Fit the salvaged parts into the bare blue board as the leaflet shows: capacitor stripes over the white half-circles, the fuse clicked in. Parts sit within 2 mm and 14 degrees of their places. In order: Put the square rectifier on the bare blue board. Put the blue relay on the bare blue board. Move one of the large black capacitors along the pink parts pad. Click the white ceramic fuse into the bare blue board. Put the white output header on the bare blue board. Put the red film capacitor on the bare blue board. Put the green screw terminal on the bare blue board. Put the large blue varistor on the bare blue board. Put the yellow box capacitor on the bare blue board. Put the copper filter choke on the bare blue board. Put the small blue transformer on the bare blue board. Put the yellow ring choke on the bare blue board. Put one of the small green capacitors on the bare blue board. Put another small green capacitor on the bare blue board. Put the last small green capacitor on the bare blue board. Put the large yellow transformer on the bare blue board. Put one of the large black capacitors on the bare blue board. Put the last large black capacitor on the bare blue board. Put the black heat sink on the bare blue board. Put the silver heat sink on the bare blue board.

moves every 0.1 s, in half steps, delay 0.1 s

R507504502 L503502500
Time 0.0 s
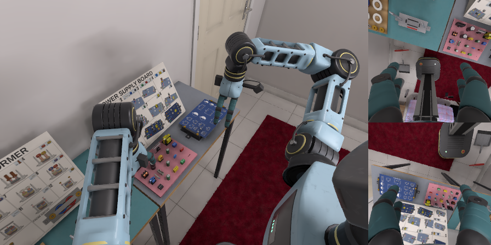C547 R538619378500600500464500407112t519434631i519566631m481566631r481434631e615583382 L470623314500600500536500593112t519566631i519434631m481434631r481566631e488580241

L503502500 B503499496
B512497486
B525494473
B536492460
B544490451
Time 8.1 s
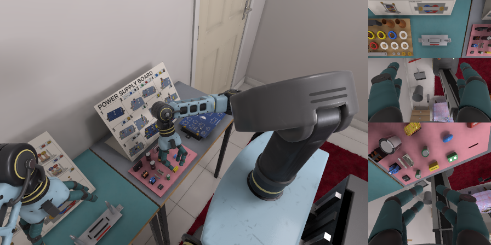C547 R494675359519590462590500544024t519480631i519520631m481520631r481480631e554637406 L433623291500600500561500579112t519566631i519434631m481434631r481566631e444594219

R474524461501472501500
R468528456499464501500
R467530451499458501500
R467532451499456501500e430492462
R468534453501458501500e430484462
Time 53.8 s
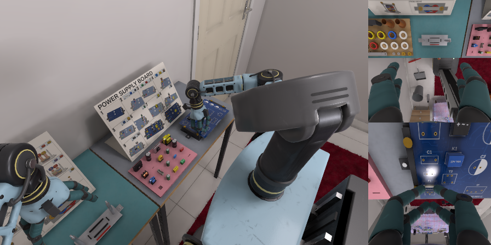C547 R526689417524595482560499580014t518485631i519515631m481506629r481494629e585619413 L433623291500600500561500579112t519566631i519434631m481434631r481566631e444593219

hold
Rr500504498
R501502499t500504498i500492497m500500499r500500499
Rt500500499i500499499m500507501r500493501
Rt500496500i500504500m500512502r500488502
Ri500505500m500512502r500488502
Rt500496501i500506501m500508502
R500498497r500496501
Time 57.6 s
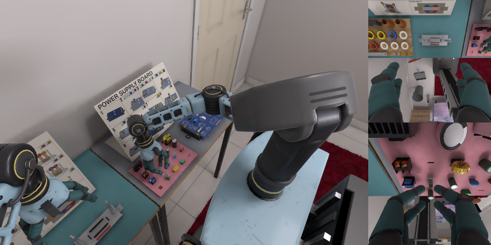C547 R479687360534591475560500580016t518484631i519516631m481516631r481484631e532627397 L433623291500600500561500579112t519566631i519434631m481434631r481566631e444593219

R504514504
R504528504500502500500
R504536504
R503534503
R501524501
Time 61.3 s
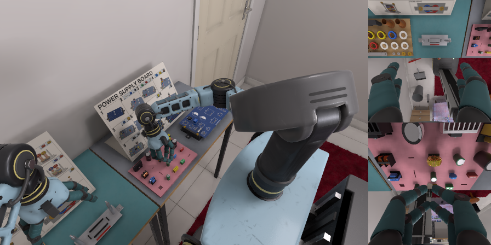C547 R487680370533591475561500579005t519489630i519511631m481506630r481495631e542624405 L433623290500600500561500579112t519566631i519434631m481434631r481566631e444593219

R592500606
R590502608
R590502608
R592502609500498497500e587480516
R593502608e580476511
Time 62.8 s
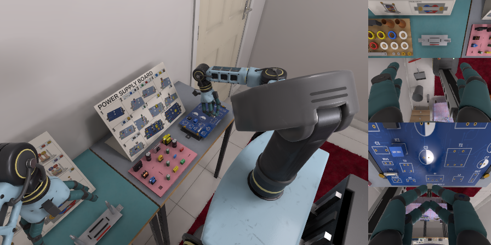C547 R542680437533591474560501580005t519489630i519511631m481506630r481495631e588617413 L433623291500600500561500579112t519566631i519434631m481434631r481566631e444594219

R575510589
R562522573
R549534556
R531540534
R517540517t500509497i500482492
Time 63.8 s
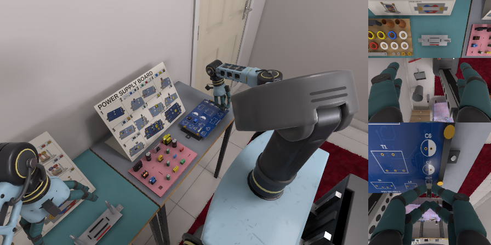C547 R559688457534591474559501581005t519488631i519510631m481506630r481495631e586619413 L433623291500600500561500579112t519566631i519434631m481434631r481566631e444594219

hold
hold
hold
R499500496
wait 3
R500500497499500501500
R501502499497498503500
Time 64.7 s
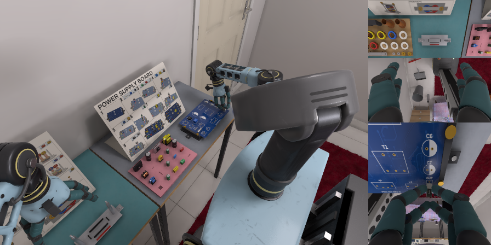C547 R559688457534591474559501581005t519489631i519510631m481506630r481495631e586619413 L433623291500600500561500579112t519566631i519434631m481434631r481566631e444594219

R503506497496496504500
R504506499
R503506497
R501506499501498501500
R501508499
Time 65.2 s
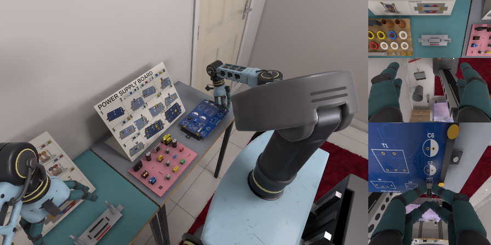C547 R559689457532591473558503581005t519489631i519510631m481506630r481495631e586620413 L433623291500600500561500579112t519566631i519434631m481434631r481566631e444594219

R501510499
R501510499500500500500
hold
hold
hold
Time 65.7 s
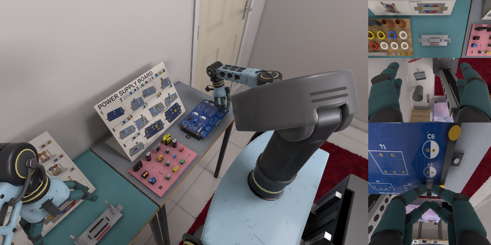C547 R559690457532591474557503582005t519489631i519510631m481506630r481495631e586620413 L433623291500600500561500579112t519566631i519434631m481434631r481566631e444594219

hold
hold
Rt500508497i500488495m500489495r500511495
Rt500503499i500496498m500496498r500504498
Rt500499500i500501500m500501500r500499500
Rt500497500i500503500m500503500r500497500
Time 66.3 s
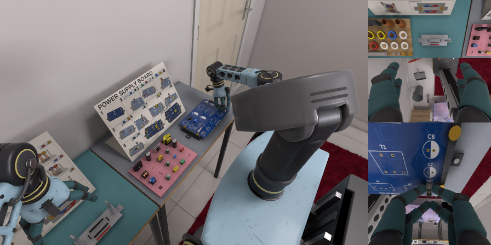C547 R559690457532591474557503582006t519488632i519510631m481507630r481495631e586620413 L433623291500600500561500579112t519566631i519434631m481434631r481566631e444594219

Rt500496500i500505500m500504500r500496500
hold
hold
R501502499i500506502
R501498499t500499500
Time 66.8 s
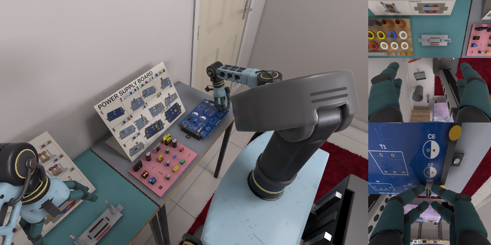C547 R559690457532591474557503582011t519484632i519511629m481511631r481490631e586620413 L433623291500600500561500579112t519566631i519434631m481434631r481566631e444594219

R500484497i500507502
R497466494500502500500t500501500i500508502
R485450479499510499500
R470446460500520497500i500499500m500503500r500496500
R447458434499536496500r500495500e508482500
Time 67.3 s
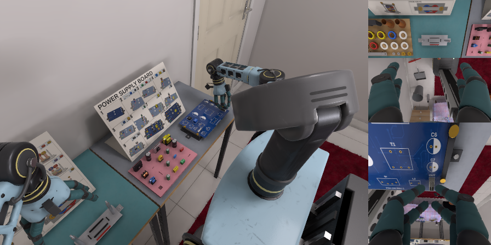C547 R557684455532591473560503580018t519484632i519518632m481511631r481490631e587619413 L433623291500600500561500579112t519566631i519434631m481434631r481566631e444594219

R431474414496548496500e501490501
R420490400493560493500m500502500e496496501
R413496393490568493500e499502499
R411500391489576494500i500499500e500502500
R411500391489580497500
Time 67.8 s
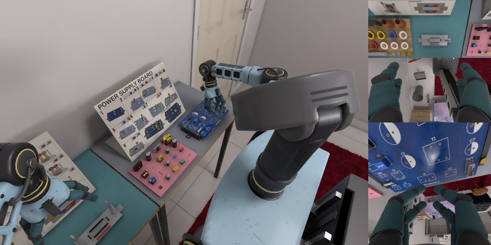C547 R542680437523589460585502552015t519485632i519515631m481515631r481485631e589617412 L433623291500600500561500579112t519566631i519434631m481434631r481566631e444593219

R413500393487582496500
R413498395486582497500
R411498397487582498500
R413500395487582501500
R414500397487580501500
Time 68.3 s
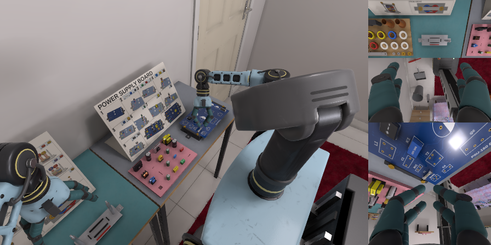C547 R523680415498585448600501497014t519485632i519515631m481515631r481485631e591618412 L433623291500600500561500579112t519566631i519434631m481434631r481566631e444593219

R415500398487576504500
R421500404487566504500
R428504411490556504500
R440512427493546504500
R451520441493536504500
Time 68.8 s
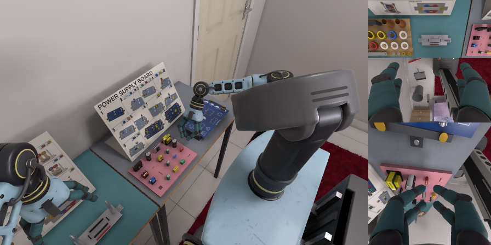C547 R507680397474582449589500454014t519485632i519515631m481515631r481485631e594618411 L433623291500600500561500579112t519566631i519434631m481434631r481566631e444593219

R468528458496524504500
R481532474
R492524486
R497514494
hold
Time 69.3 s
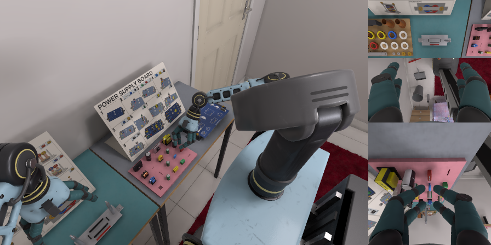C547 R499685389464580452580500440014t519485632i519515631m481515631r481485631e593621411 L433623291500600500561500579112t519566631i519434631m481434631r481566631e444593219

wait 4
R500502500
hold
hold
hold
R503516500e491496503
R503530500
R503538500
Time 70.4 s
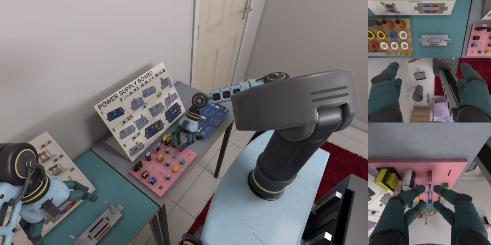C547 R499686389464580452580500440014t519485632i519515631m481515631r481485631e592621411 L433623291500600500561500579112t519566631i519434631m481434631r481566631e444593219

R503536500
R503528500
R503518500
hold
hold
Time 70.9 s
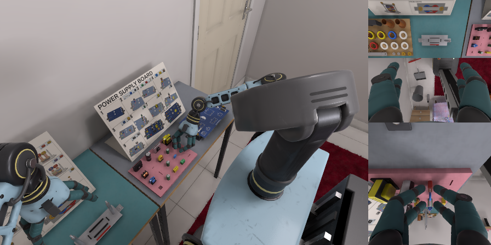C547 R499692389464580452580500440014t519485632i519515631m481515631r481485631e591622411 L433623291500600500561500579112t519566631i519434631m481434631r481566631e444593219

hold
Rt500506499i500495500m500496500r500504500
hold
Rt500506500i500495500m500496500r500504500
Rt499500500i500499500m500496500r500505500
Rm500496500
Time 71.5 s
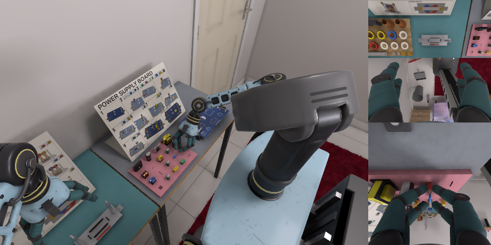C547 R499692389464580452580500440006t519489631i519512632m481512631r481489631e591622411 L433623291500600500561500579112t519566631i519434631m481434631r481566631e444594219

Rm500496500r500505500
Rm500496500r500505500
Rm500496500
Rt500504499i500492497m500495498r500505498
Rt500508496i500486494m500490494r500510494
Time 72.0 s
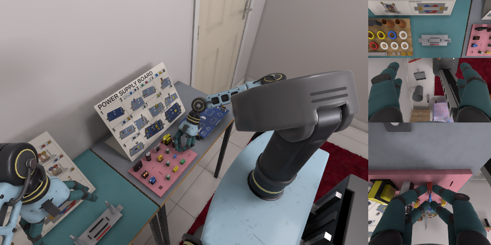C547 R499692389464580452580500440007t518488631i519512632m481507631r481494631e591622411 L433623291500600500561500579112t519566631i519434631m481434631r481566631e444594219

Rt500511495i500482492m500485492r500515491
hold
R501500499
R501494499
R501488499
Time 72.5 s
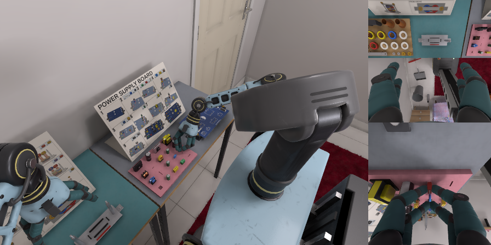C547 R499692389464580452580500440004t518490630i519510631m481506630r481495630e591622411 L433623291500600500561500579112t519566631i519434631m481434631r481566631e444594219

R501482499
R501482499
hold
hold
hold
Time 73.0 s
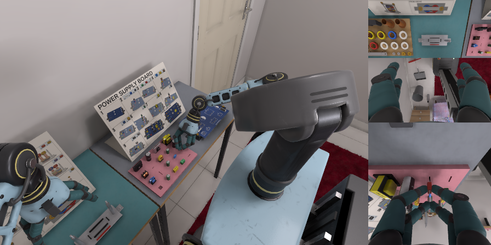C547 R499689389464580452580500440004t518490630i519510631m481506630r481495630e592621411 L433623291500600500561500579112t519566631i519434631m481434631r481566631e444594219

hold
R503484500
R508466506
R524454522
R545456540
R567468560
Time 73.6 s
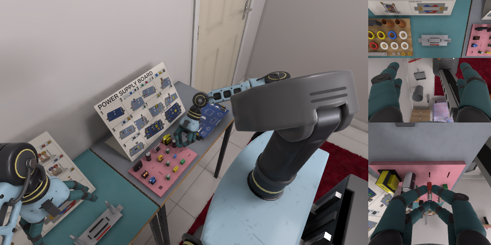C547 R501684390464580452580500440004t518490630i519510631m481506630r481495630e594619411 L433623291500600500561500579112t519566631i519434631m481434631r481566631e444594219

R584482578
R595494586
R599500591
R595504586
R586508581500500500500
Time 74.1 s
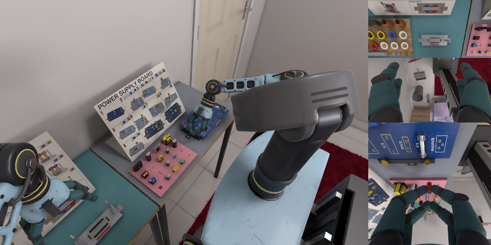C547 R517680406463580452580501440003t518490630i519510631m481506630r481495630e606615406 L433623291500600500561500579112t519566631i519434631m481434631r481566631e444594219

R574518568
R560528553
R542536535
R525536520
R511526509
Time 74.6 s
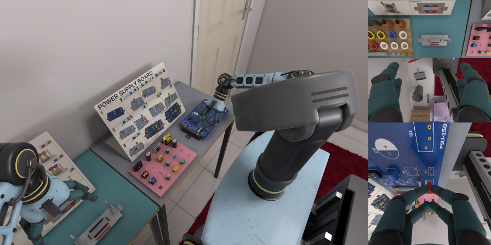C547 R532684420463579452580501440003t518490630i519510631m481506630r481495630e610614404 L433623291500600500561500579112t519566631i519434631m481434631r481566631e444594219

R504514501
hold
hold
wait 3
R501502499
R501504499
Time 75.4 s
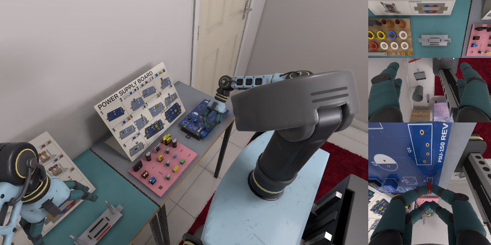C547 R533687421463580452580500440003t518490630i519510631m481506630r481495630e610614404 L433623291500600500561500579112t519566631i519434631m481434631r481566631e444593219

hold
R501504499
R501506499
R501508499
R501510499
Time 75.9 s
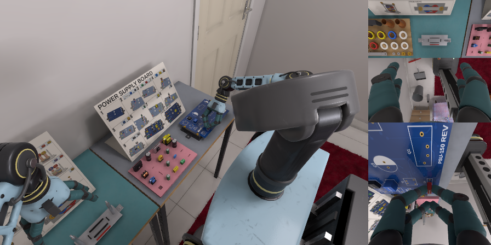C547 R533688421463580452580500440003t518490630i519510631m481506630r481495630e609614404 L433623291500600500561500579112t519566631i519434631m481434631r481566631e444593219

R500510497
R501502499
R501500499
hold
hold
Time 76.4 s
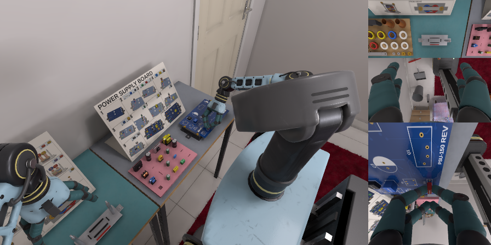C547 R533688421463580452580500440003t518490630i519510631m481506630r481495630e609615404 L433623291500600500561500579112t519566631i519434631m481434631r481566631e444593219

hold
hold
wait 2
R501498499
R500498497
R501498496501500501500
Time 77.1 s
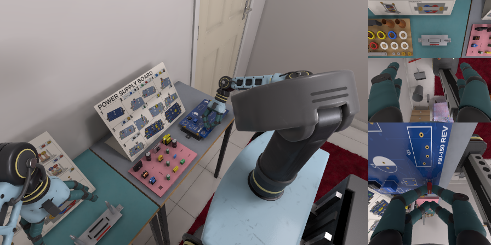C547 R533688421463580452580500440003t518490630i519510631m481506630r481495630e609614404 L433623291500600500561500579112t519566631i519434631m481434631r481566631e444593219

R501502496
hold
R501506499
R501508499
R500510500
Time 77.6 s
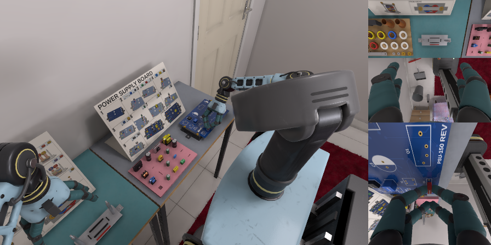C547 R534688421463580452580501440003t518490630i519510631m481506630r481495630e610614404 L433623291500600500561500579112t519566631i519434631m481434631r481566631e444593219

R500510500
hold
R500504497
hold
hold
hold
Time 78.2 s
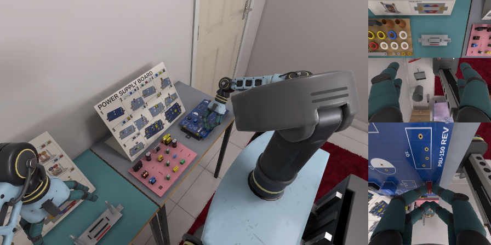C547 R533689421463580453580501440003t518490630i519510631m481506630r481495630e609615404 L433623291500600500561500579112t519566631i519434631m481434631r481566631e444593219

Rt500505498i500489495m500492496r500508496
Rt500501499i500498499m500499499r500501499
Rt500498500i500502500m500502500r500498500
Rt500497500i500503500m500503500r500497500
Rt500498500
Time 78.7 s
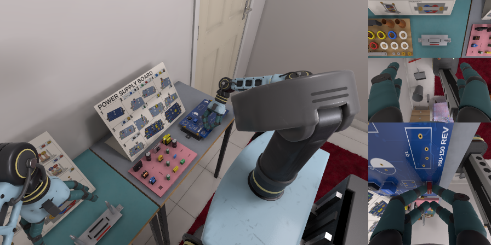C547 R533689421463580453580501440007t518488630i519511631m481508630r481493630e609615404 L433623291500600500561500579112t519566631i519434631m481434631r481566631e444593219

hold
R500494497t500501500i500501500m500503500r500496500
R499478496t500500501m500504501r500495501
R492462486t500497501i500504500m500507501r500492501
R478454466501500499500t500496501
R461458440503500497500
